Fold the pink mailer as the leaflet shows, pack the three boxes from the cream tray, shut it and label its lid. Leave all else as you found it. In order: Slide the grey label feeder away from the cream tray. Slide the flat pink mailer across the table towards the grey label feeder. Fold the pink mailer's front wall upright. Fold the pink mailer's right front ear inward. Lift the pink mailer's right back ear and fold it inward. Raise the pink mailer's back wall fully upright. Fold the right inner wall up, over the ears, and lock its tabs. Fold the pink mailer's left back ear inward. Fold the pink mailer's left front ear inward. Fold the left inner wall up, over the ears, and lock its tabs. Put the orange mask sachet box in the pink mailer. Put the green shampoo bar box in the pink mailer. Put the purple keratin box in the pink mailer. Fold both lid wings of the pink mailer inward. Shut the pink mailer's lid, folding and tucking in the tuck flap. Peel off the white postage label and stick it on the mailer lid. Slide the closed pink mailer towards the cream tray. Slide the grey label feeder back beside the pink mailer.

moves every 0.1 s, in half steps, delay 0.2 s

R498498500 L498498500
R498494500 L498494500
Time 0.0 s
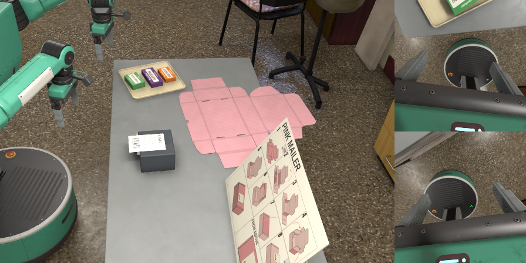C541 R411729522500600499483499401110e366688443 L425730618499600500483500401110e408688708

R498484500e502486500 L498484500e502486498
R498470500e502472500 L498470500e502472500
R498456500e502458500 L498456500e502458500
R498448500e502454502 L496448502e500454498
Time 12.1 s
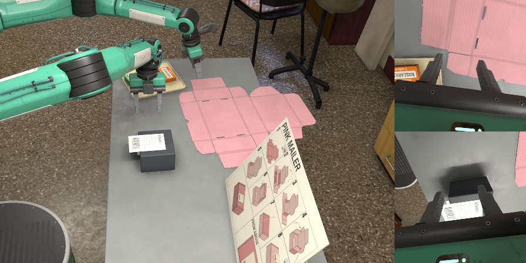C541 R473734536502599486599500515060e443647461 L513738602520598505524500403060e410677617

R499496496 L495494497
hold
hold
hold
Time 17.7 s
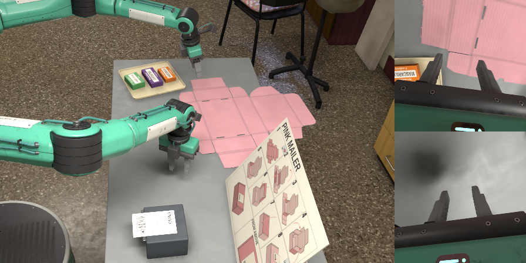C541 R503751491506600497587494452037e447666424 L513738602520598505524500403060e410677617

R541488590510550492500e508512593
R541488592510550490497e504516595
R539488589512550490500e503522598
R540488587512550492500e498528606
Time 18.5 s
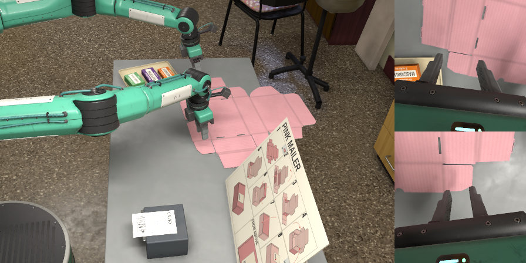C541 R522747529518598504531499405026e447673464 L513738602520598505524500403060e410677618

hold
hold
hold
hold
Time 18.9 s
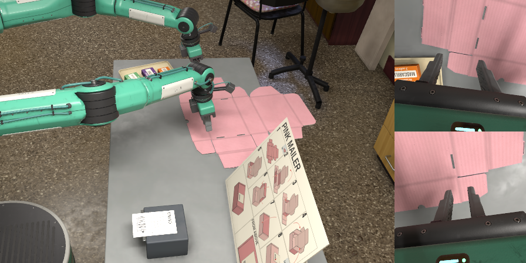C541 R524746533520598505523501403026e446674467 L513738602520598505524500403060e410677618

hold
hold
hold
R495496495
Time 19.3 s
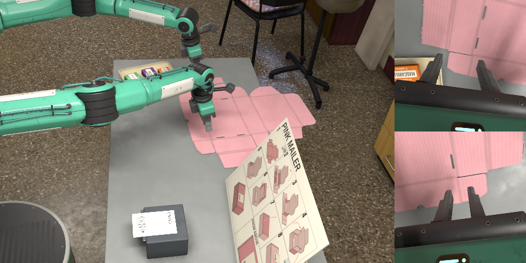C541 R524746534520598505523500403026e446674467 L513738602520598505524500403060e410677618

hold
R496496497
hold
hold
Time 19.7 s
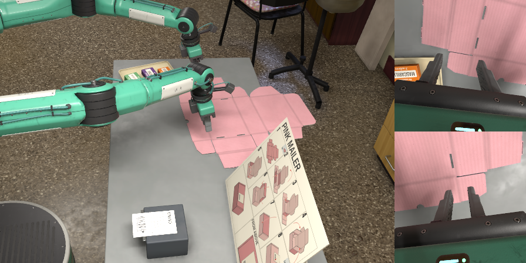C541 R523746533520598505523500403026e446673467 L513738602520598505524500403060e410677618

R500528498500500498500 L504534501
R504558499 L512570502500500500486
R506572499 L516592501
R506562499 L518586502500500498483
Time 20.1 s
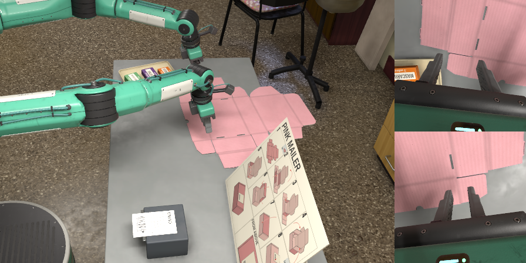C541 R524752533520598505523500403026e446678469 L514745602520598505524500403049e411681615

R500548498 L510572502
R496536497 L504554501502502500494
R496520497 L500540498
L500530498500500500500
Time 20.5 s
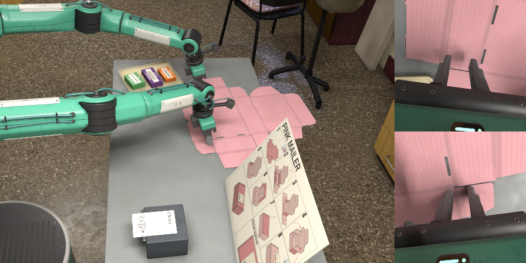C541 R525762534521598505523500403026e444686473 L517762603520598505523500403026e414690608

L500520498
hold
hold
R480512486500508500500 L508508489500510498500
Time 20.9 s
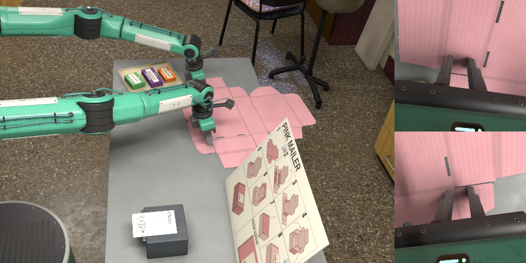C541 R525762534521598505523500403026e443687474 L517764603520598505523500403026e415692605

R460510474500518500500e522466439 L517508477500520498500
R445510469500526502500e520460439 L516508469500524500500
R436510471499528504500e512462449 L512508468500526500500
R432510482499526504500 L503508476500526500500
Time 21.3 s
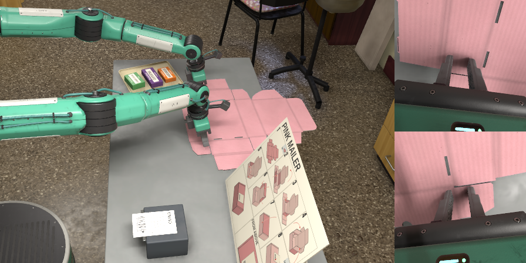C541 R520762530523597503512500401026e447680464 L520764600521598503512500401026e417693600

R431510490500522502500 L495508483500524500500
R430510494500522502500 L489508484498522500500e496500507
R429510490499520504500 L486508477498520500500
R434510483499518504500 L483508470500516500500
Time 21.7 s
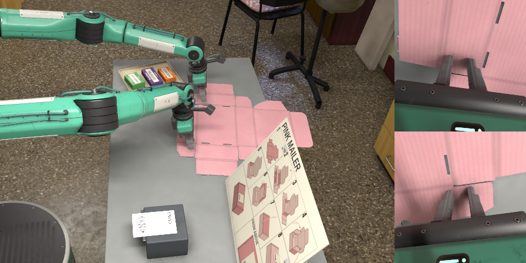C541 R505762528523597498493500400026e448672457 L520764596521598498493500400026e417693600

R440510476499514504500 L479508463500514500500
R449510470500508502500e502486472 L470508464
R463510468e501490474 L468508467
R476510477499500504500e501498486 L474508478
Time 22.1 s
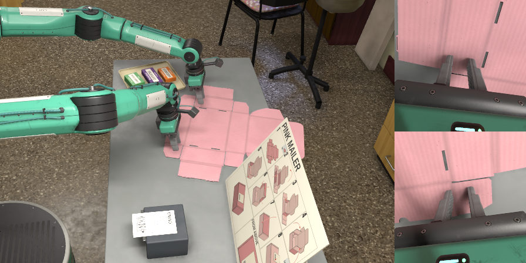C541 R496762525523597497485500401026e448667451 L517764590522598497485500401026e415692606

L486508489
hold
hold
R495510475500496502500 L482508480500494502500
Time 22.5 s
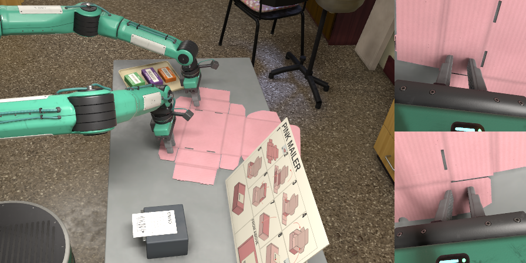C541 R494763522522598497486500401026e448665449 L514764588522598497485500401026e413691609

R495510454500490502500 L468508465500490502500
R496510440498486500500 L458508453500488502500
R496510436498486500500 L457508451500486502500
R492510435500486502500e498494451 L453508450500484502500
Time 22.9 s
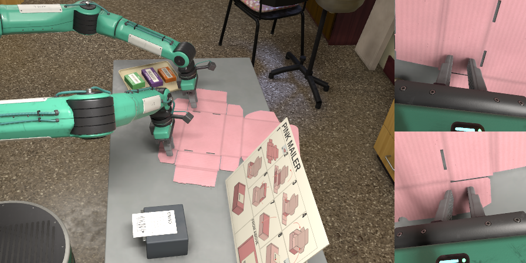C541 R493763516522598499492500400026e448664442 L510764583522598498491500400026e411690613

R490512435500484502500e496498446 L449508449500484502500
R485510440500484500500e496512440 L442508452500484502500
R483510444498484500500e494524436 L438508455500484502500e488494520
R482510447498482502500 L435508459500482502500e491494516
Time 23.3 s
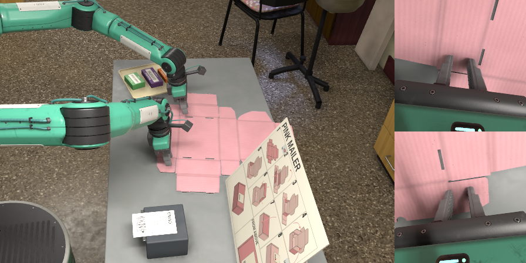C541 R492763505522598501503501400026e447663430 L500764574522598501503500400026e409689617

R481510451500482502500 L432508460500482502500e491496515
R478510455500484502500 L430508462499484504500e491502513
R474510456498484502500 L430508464499486504500e489504514
R467510459498486502500 L432508464500486502500e492504511
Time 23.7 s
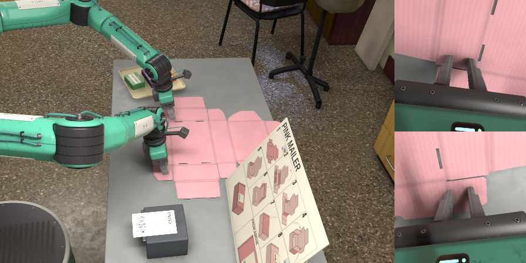C541 R488763496522598504515500401026e445663419 L488764566522598503515500401026e407687622

R461510460500490502500 L431510466500488502500e492504511
R451510458500494502500e484524446 L430508464500492502500e495506505
R443510458500496502500e483530442 L430508462e495506507
R436510461 L432510464e497502504
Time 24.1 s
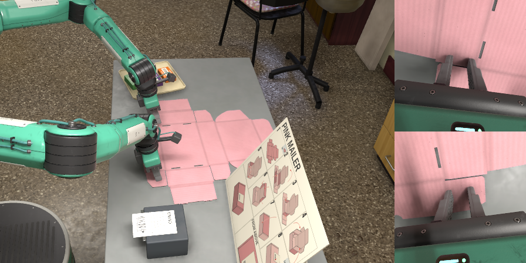C541 R482763489522598505523500403026e442663410 L474764559522598505523500403026e405687625

R434510464 L431510470e495508505
R434510473 L431510476e492508509
R435510479 L438510484e492508509
R438510486500502502500 L445510489e492508509
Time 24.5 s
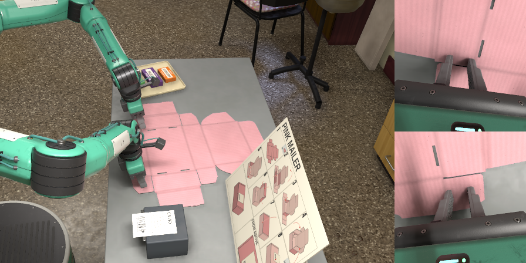C541 R470763483522597505524500403026e439664401 L462764552522597505523500403026e404687626

R443510489500504502500 L450510494500502502500e489508512
R460510494 L465510499e492506509
R478510496 L482510500
hold
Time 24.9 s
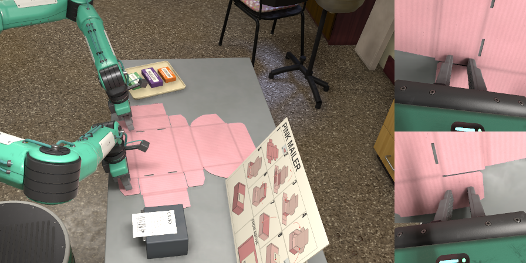C541 R460763481523597505523500403026e437664398 L453764550522597505522500403026e402687628

L494510501
R492506498499500504503 L494504501499498504503
R494480501497494504500 L498476500497494504500
R497452505497486504513 L509446496493484505510
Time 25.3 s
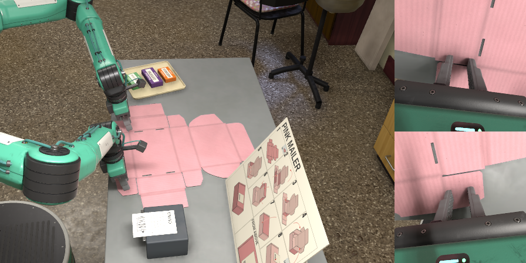C541 R460763481521598505523500403029e437664398 L453763550520598505523500403029e402687628

R505444517496464501500 L527438487486464507500
R511458527491442502512 L541456480481444513510e519494477
R516474532489432504500 L552472476477434514500e525504466
R516478534489432504512 L558474477477434514510
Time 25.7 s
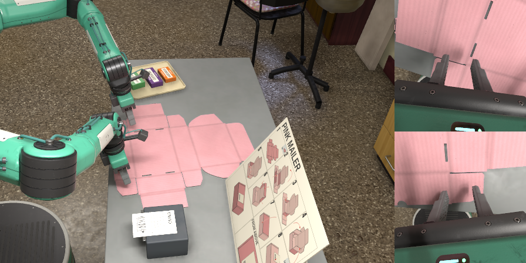C541 R461754484519598506546497411054e437658399 L458754548514599501546494411049e404684626

R514478533491432504500 L554474476477434514500
R512476531491432502513e511488535 L552474474477434514511
R513478529491432502500e511488535 L554472474477434514500
R512478531489432502512 L554472474475434513510
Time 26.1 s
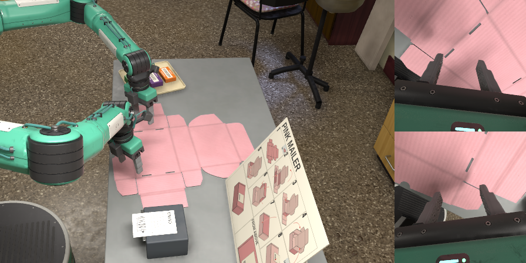C541 R464750491512599506583493444079e439655405 L470749543506599489583489445070e408686620

R514480531489432504500 L556474476475434513500
R514480531489430504513 L556476474477434514510e519504467
R515478529491432502500 L558472475477434514500
R513478525491436502500e509498534 L554472476479438512500
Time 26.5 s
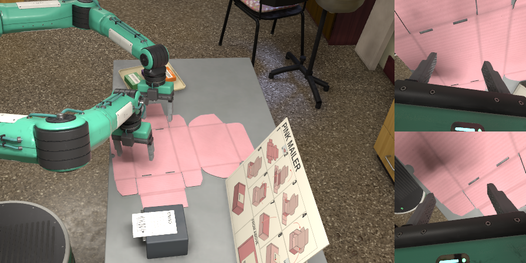C541 R468745497507600503599493491104e442654412 L482744537504597474599494492090e411688614

R507486518496460501500e507498526 L532482484486462507500
R502494509498484500500 L511492494496486501500
hold
hold
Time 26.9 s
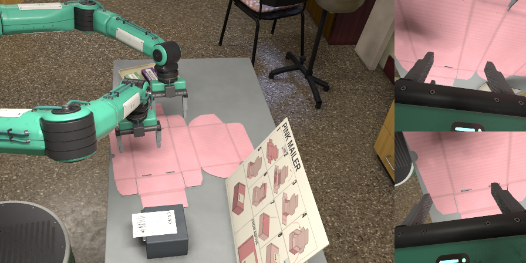C541 R470743501506600501597494522104e443653417 L490740534507594467598500522090e413688610

hold
hold
L498500502
R498500502
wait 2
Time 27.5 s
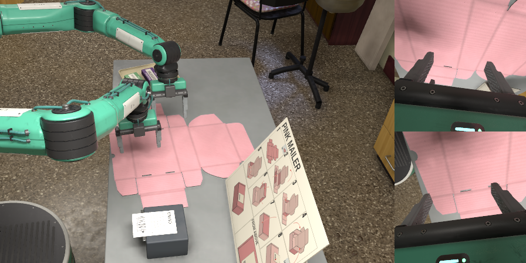C541 R470743501506600501597494522104e443654417 L490740534507594467598500522090e413688610

hold
R511542506 L496538499
R524584511 L496576499
R527596509e518562532 L498596500
R519574508e513544529 L498586502
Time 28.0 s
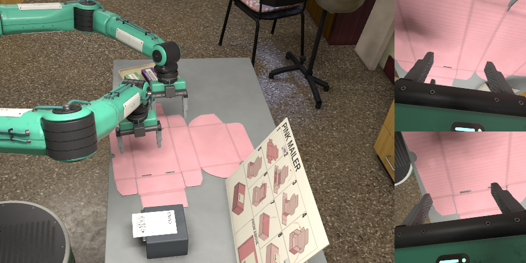C541 R471749502506600501597494522104e445659420 L490745534507594467598500521090e413692610

R507550504500502500500e508534520 L494566501
R500532502e506526513 L494544499
R498516500e503514507 L498530500
R494514499e502512502 L496526499
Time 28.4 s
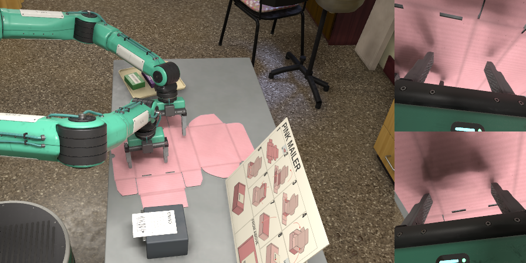C541 R475763503505600501598495521104e447666424 L490762534507594467598500521090e412700608

R474514495e499506494 L478520498
R451514488e497500485 L454520493
R438514486e496498481 L439522488
R442514486e496496487 L440522486
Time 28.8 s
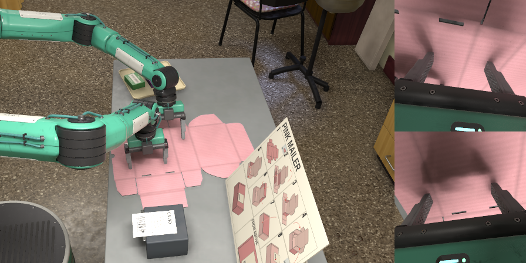C541 R473763503504600501598496521103e446665423 L487763533507594466598500521089e411700610

R461514490 L457522490
hold
hold
hold
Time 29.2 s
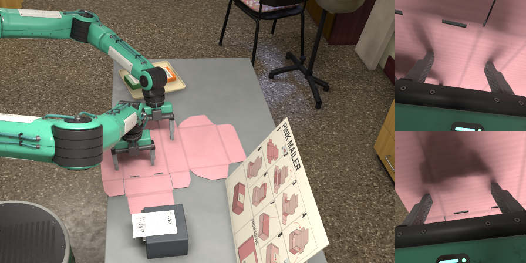C541 R464763501504600501598496521103e446664421 L479763532507594466598500522089e409701614

R484488507502500488500 L493524496
R469468514504502478500 L493528496
R442462507507502465500
R425472489509500455500
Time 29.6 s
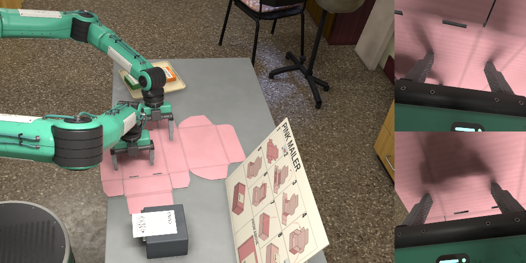C541 R462761502507600501597492521104e445661421 L479763532507594466598500521089e408701614

R430494482510500449500
R455510489512500449500
R490518500510500459500
R517514505507500473500
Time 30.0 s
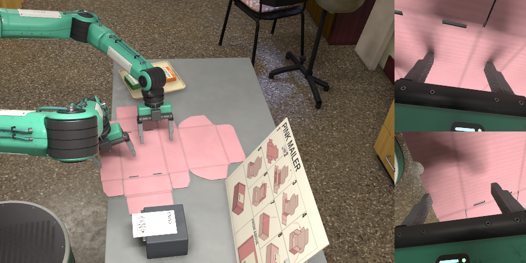C541 R448758500539592508590461519104e445659420 L479763532507594466598500521089e409701614

R525496507503500484500
R520476504e498480502
R520458504e493466495
R526450505500502500500e491460492
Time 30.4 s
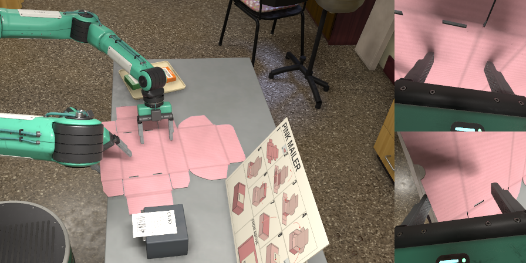C541 R450759501554583512582445518104e446662422 L479763532507594466598500521089e409701614

R529452506500502500500e490462488
R533456509500502502500e491466492
R531472508e494478491
R529482508502500500494e496486499
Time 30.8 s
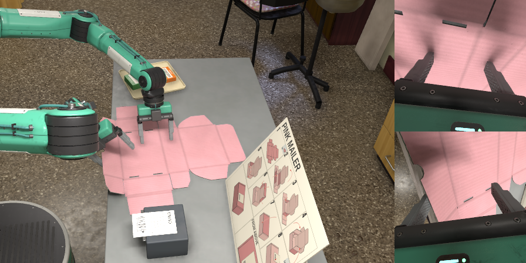C541 R453750502552585511583447518104e444654419 L479763532507594466598500522089e409701614

R529496508502500500500e498498498
R533502509500500500488
R533508507500500502500
R539508508500500502486
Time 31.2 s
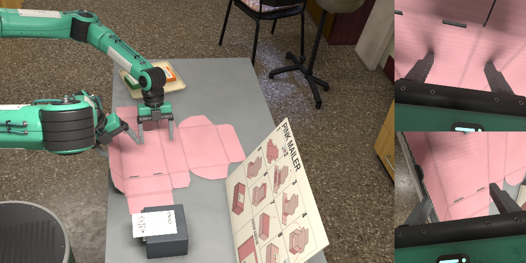C541 R458747503550586511584449518089e443652419 L479763532507594466598500522089e409701614

R541514508
R537518507500500502487
R527528505499500504500
R524530505499502506486
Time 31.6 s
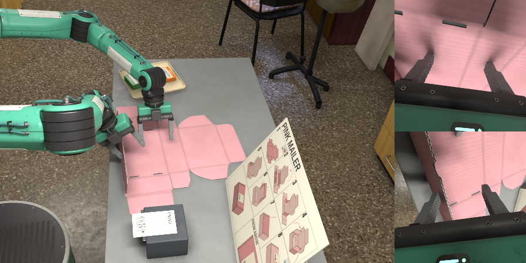C541 R465749504548587510585451518063e444653420 L479763532507594466598500522089e409701614

R514540503498500508500
R510540502500500508489e507520514
R496544499501500506500e507524514
R491542496500502502472
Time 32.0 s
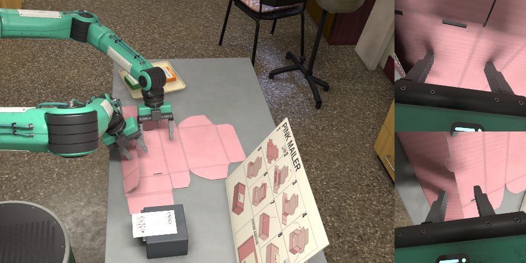C541 R467754505543590509588456519037e445656421 L479763532508594466598500522089e409701614

R483540495
R493532496500502502480
R492532498
R492532498
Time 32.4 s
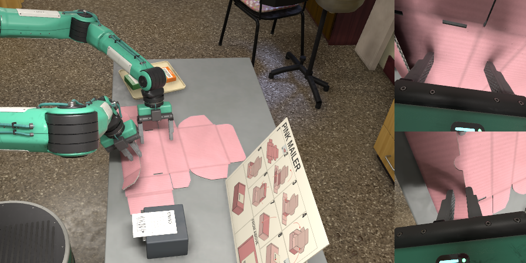C541 R466756504542590509588457519020e445656422 L479763532507594466598500522089e409701614

hold
hold
hold
hold
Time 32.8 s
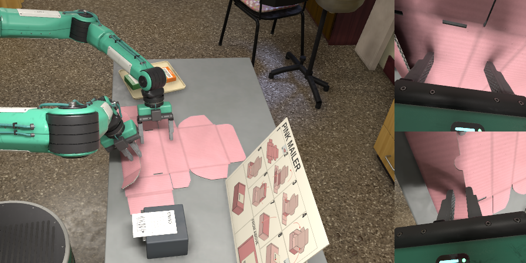C541 R466756504542590509588457519020e445656422 L479763532507594466598500522089e409701614

hold
hold
hold
hold
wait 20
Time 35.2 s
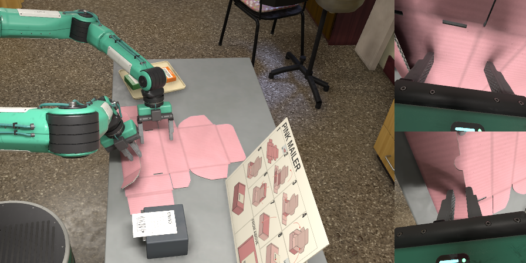C541 R466756504542590509588457519020e445656422 L479763532507594466598500522089e409701614

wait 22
R500520500500500502510
R510508502500500500534
R516496503
R516492503500500500500
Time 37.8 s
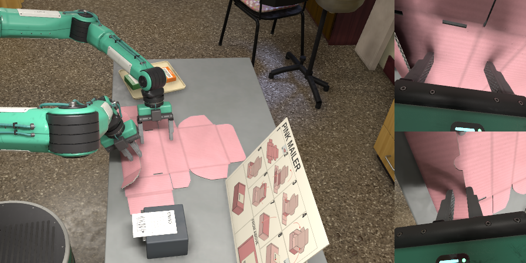C541 R467755505543590509588457519039e445656422 L479763532507594466598500522089e409701614

R514498503
R512508502502500498491
R508520502500500500500
R508524502500502500490
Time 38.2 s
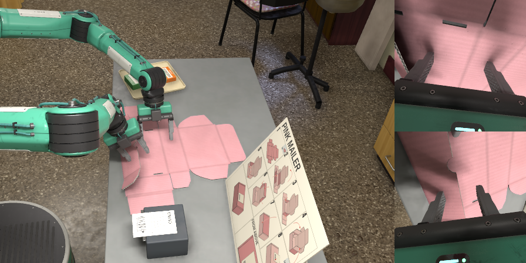C541 R468755505542591509588458519050e445656422 L479763532507594466598500522089e409701614

R496528497
R491528496502502498472
R485528495e503514507
R491526496500500500474e503510507
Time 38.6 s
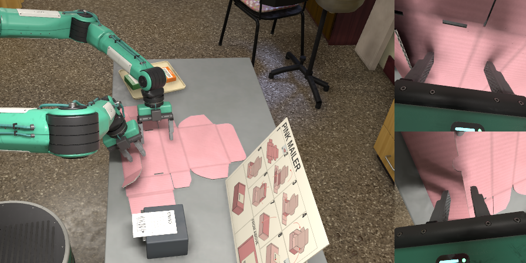C541 R466757505541591508589458519027e445658421 L479763532508594466598500522089e409701614

hold
hold
hold
hold
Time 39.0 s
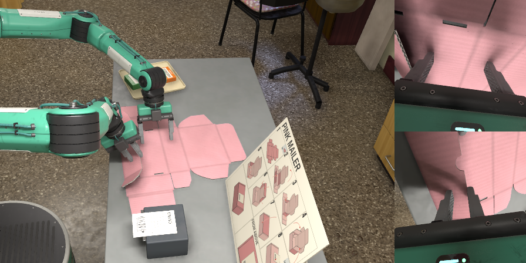C541 R466756505543590509588456519024e445657422 L479763532507594466598500522089e409701614

hold
hold
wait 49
R468506486501500506500
R446488473504498509500
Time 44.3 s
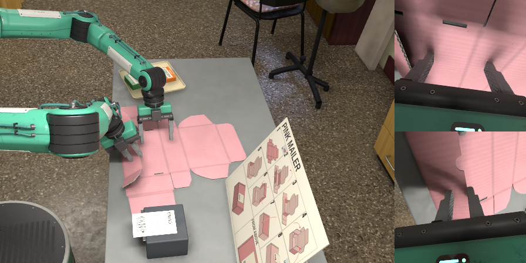C541 R466756505543590509588456519024e445657422 L479763532507594466598500522089e409701614

R428500451510496512500
R422524432512492513500e475538399
R430552409511492514500e464568375
R450574392511494518500e449584366
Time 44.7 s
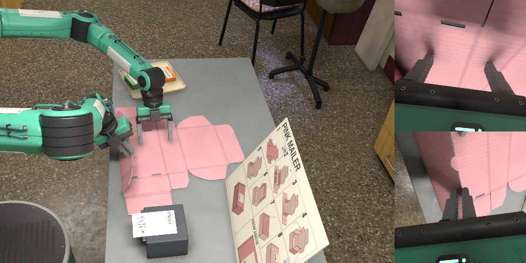C541 R458749502544588517587454518005e441655409 L478763531507593465598500521090e409701614

R509504498500500500500 L505504493500500500500 B500500500
hold
R510504502500500502500
hold
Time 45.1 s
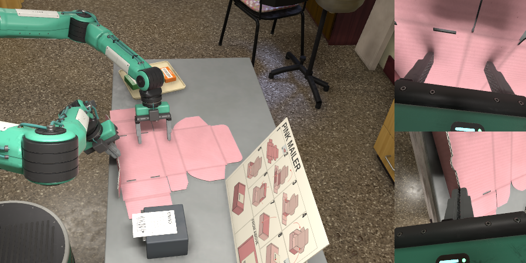C541 R453747498544587523586452519002e438657403 L478763531507593465598501522090e408701614

hold
R498504500500500500510
R498502500
R495490497
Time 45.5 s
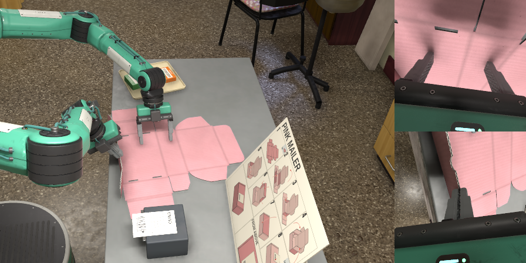C541 R454747498543588523586453519002e439657403 L478763531508594465598500522090e408701614

R487478491
R476482475499498504500
R468494455499496506496
R461502441498494508500
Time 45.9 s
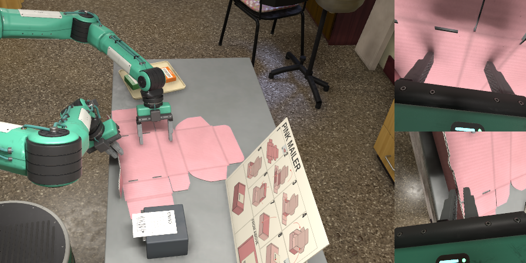C541 R452745497542588523586453519012e437655400 L478763531507593465598500522090e408701614

R463504442498496510500
R474504464
R490502488
hold
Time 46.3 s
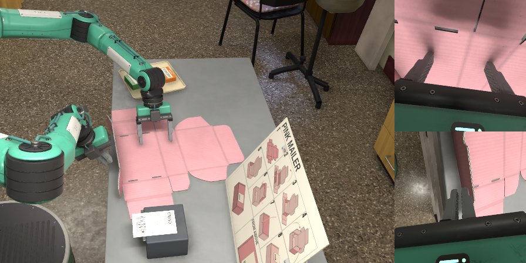C541 R445745485536590523588459522006e430656389 L478763531507594465598500522090e408701615

R500500502498498500493
hold
R498500500500500500500
hold
